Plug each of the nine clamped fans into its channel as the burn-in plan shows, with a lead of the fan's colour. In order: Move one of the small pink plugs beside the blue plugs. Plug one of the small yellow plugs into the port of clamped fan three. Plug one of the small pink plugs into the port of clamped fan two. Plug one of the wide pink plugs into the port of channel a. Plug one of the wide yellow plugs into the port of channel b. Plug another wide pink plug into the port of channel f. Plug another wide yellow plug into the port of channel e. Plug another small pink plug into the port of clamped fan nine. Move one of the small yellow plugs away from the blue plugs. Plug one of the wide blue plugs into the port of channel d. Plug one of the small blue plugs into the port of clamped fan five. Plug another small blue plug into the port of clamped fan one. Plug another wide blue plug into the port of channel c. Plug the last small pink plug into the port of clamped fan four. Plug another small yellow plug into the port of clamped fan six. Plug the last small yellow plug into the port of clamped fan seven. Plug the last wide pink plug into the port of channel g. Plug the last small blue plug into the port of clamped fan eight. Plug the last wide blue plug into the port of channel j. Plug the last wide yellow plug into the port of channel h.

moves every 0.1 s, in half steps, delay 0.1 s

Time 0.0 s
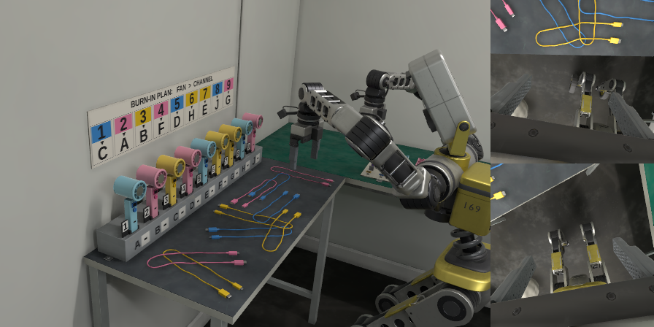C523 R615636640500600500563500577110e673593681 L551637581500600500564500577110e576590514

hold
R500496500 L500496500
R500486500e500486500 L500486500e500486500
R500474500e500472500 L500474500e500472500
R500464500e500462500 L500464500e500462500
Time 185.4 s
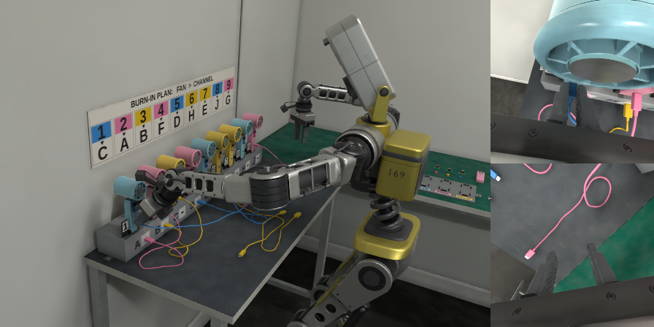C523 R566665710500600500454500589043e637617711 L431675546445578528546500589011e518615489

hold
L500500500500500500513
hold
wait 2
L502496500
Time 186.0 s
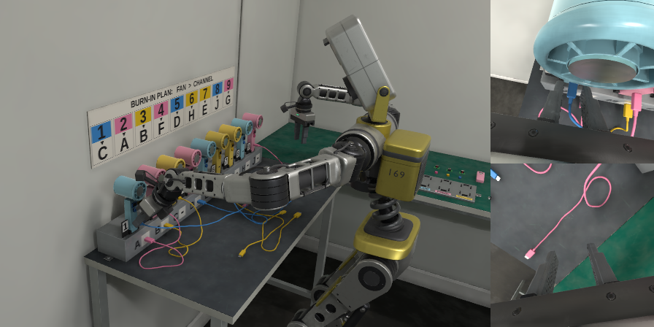C523 R566665710500600500454500589043e637617711 L431675546445578528546500589024e518615489

L510484496
L519472493
L528468497500504498500
L537472512497508496518
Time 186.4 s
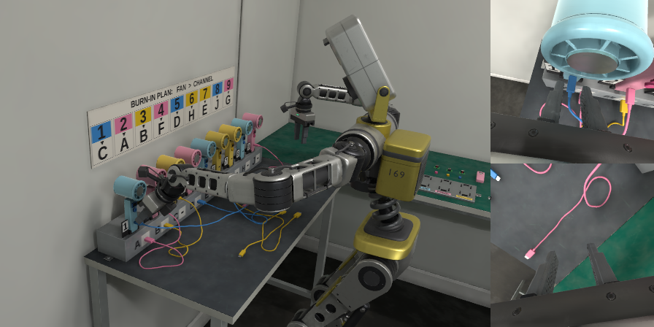C523 R566665710500600500454500589043e637617711 L434671545445579528546500589024e520615487

L547488537497514496500
L555504560497520494500
L564512580494526491500
L573514595492530491500
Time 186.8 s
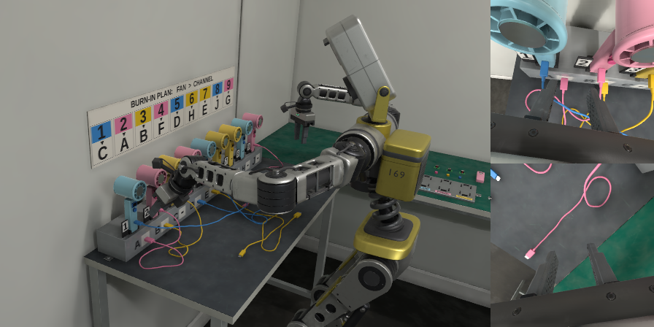C523 R566665710500600500454500589043e637617711 L447669558454582534559501581042e521615486

L578514598492530491500e471488531
L578510598494530491500e466484538
L578506598492532491500
L577504596490532491500
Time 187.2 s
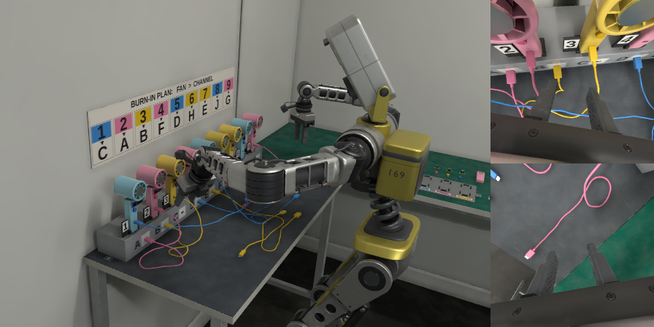C523 R566665710500600500454500589043e637617711 L465672579467587538577501564042e513612494

L578502598492532491500
L580504598493530493500e458484574
L580508598491530495500e459482582
L577514596489532496500e461490594
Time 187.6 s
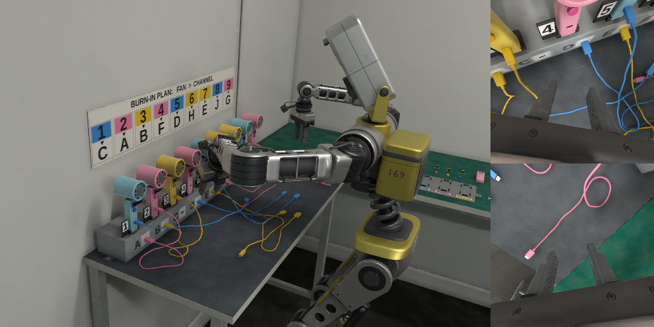C523 R566665710500600500454500589043e637617711 L482673601481591538590501544042e504609510

L575526595489532494500e466498599
L573534593491530495500e473504606
L572544591491528497500e482510607
L569550586491526497500e490518607
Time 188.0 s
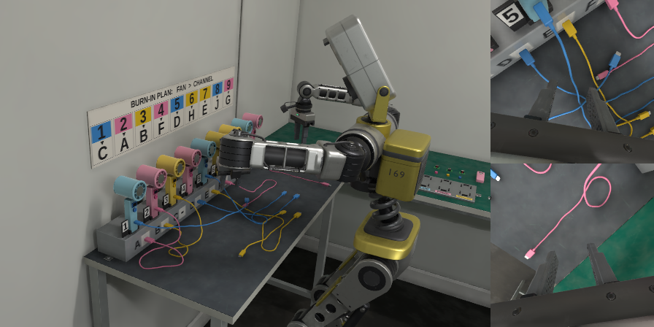C523 R566665710500600500454500589043e637617711 L499680622492594533597500522042e498610534

L561546575491524497500e498520596
L552538564494520499500
L536528547496516499500
L523518529498510500500
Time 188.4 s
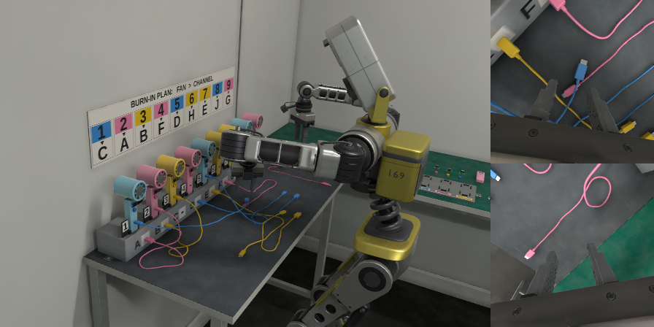C523 R566665710500600500454500589043e637618711 L510689636498596528600500507042e499614553

L510508512500504500500
hold
hold
L500502500500500500485
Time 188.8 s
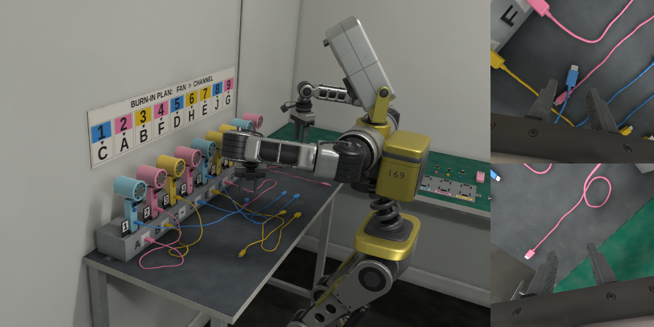C523 R566665710500600500454500589043e637618711 L512690637499596528600500505042e499615555

L501514504504502501500
L499526508508504501500
L499534508508506501500
L500536510508506501500
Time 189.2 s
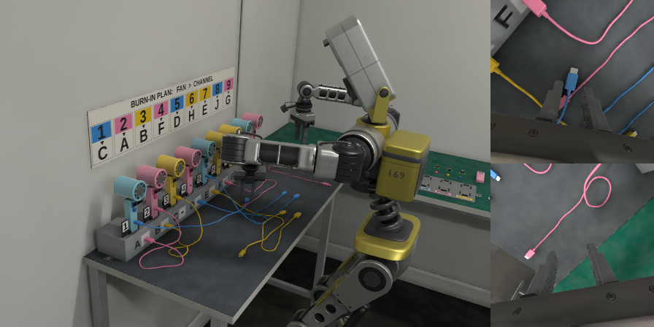C523 R566665710500600500454500589043e637618711 L512694639499595532600500503027e499617554

L501534508
L499526504502500500500
L498514502
hold
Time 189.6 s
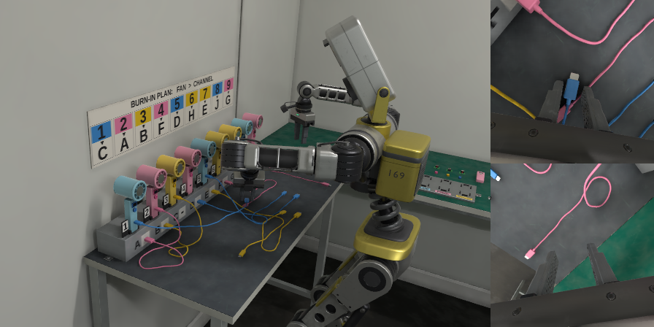C523 R566665710500600500454500589043e637618711 L512701640500594535600500501027e499623555

hold
L500500500500500500473
hold
hold
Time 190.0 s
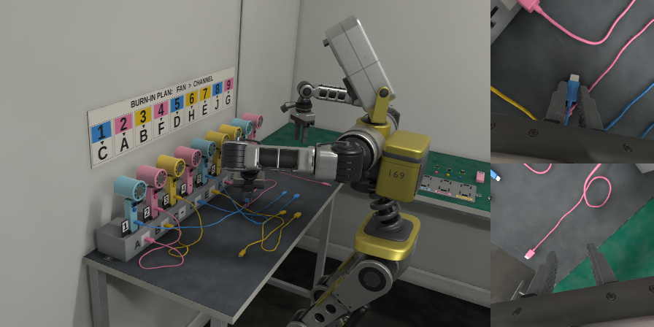C523 R566665710500600500454500589043e637618711 L512701640500594535600500501016e499623555

hold
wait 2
L500484498
L499466494e496472490
Re500496500 L491452483500494500500
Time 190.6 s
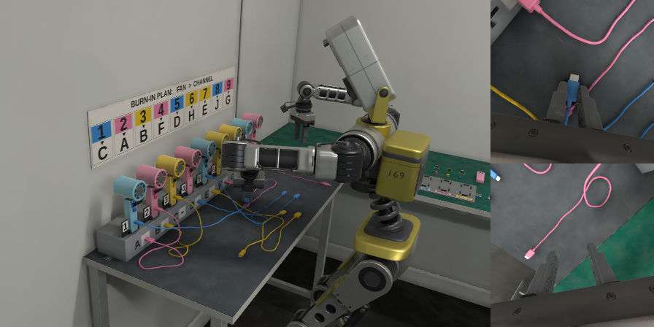C523 R566665710500600500454500589043e637618711 L512698640500594535600500501016e499620554

L481446473502484500500
L466442457504474501500
L454444443504464501500
L439448427506454501500
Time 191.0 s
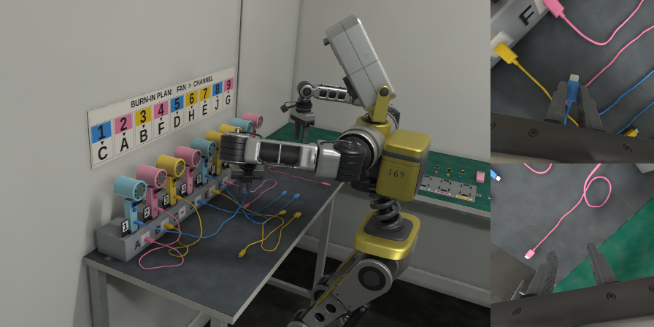C523 R566665710500600500454500589043e637617711 L507688634495593536599500513016e498614547

L431458416506446501500
L426478409507440503500
L423498408507440505500
L424518410507442505500e516512430
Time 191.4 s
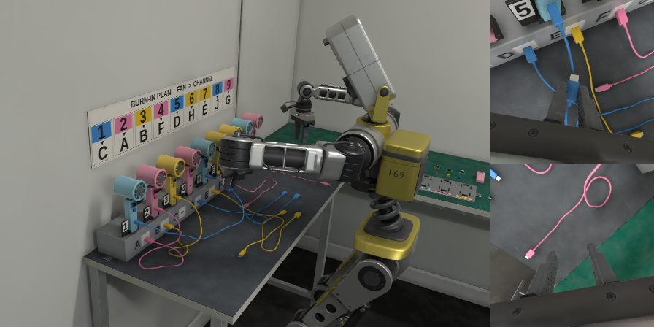C523 R566665710500600500454500589043e637617711 L493679616479591536586500551016e499610527

L428534413505444505500e515516447
L441542427503452506500e512522461
L449544442503462504500e508524476
L452538466503472504500e501520494
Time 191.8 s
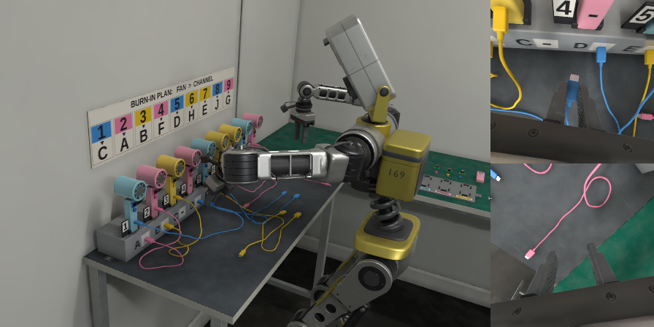C523 R566665710500600500454500589043e637617711 L476686596461588526555500583016e503615513

L454530490500484502500e496512511
L461522507500494502500e494508521
L469516511500498500500
L483508509
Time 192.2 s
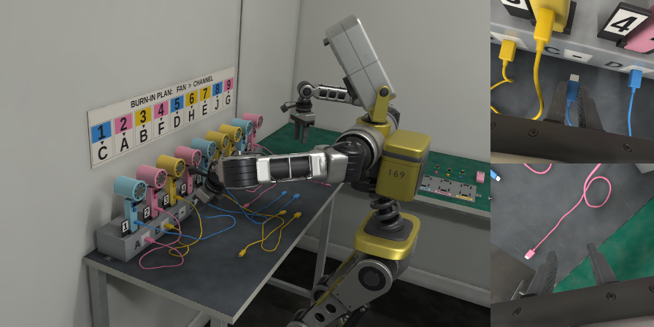C523 R566665710500600500454500589043e637617711 L466693594457587523546500589016e501618516

hold
hold
hold
L492498503
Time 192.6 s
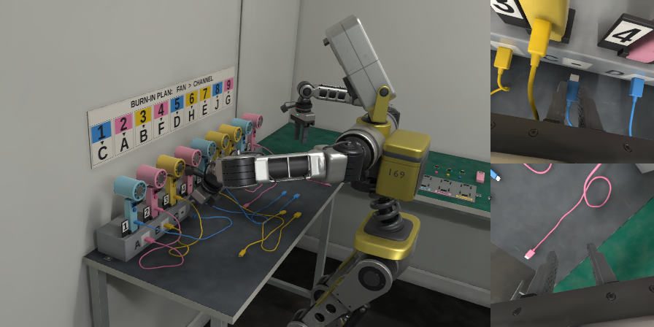C523 R566665710500600500454500589043e637617711 L465693595457588522546500589016e501618517

L489498506
L489500508
L489500506
L489502504
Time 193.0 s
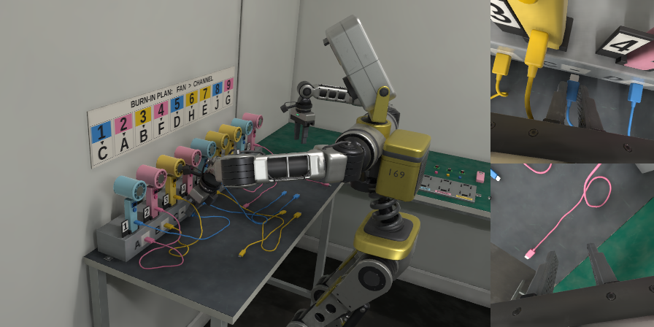C523 R566665710500600500454500589043e637617711 L462693596457588522546500589016e501618519

L489504504
L489504506
L489500506
L487498506
